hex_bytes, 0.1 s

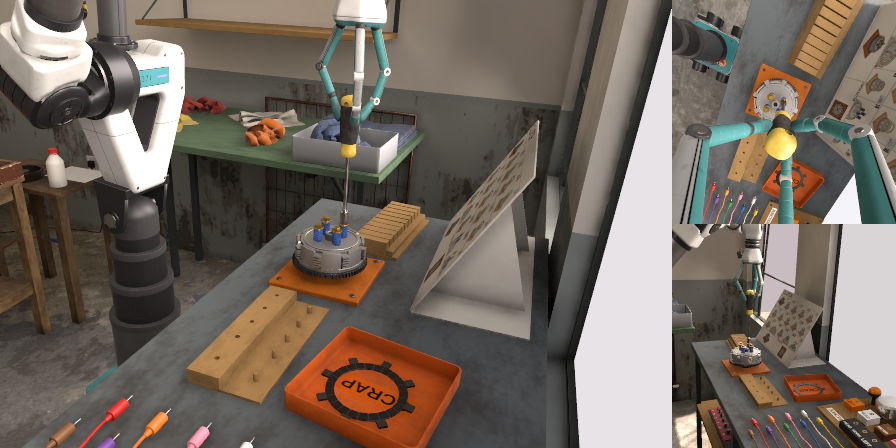R 35 184 880, -2 100 -2, 88 1 -48, 26, tips 0 -23 199, 16 6 197, -14 11 199. Base. Camera 482, 2 40 92, 100 -4 0

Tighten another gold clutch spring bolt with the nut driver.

7FE8088007EC7F78DFEFD800800800800800800800800800800800800
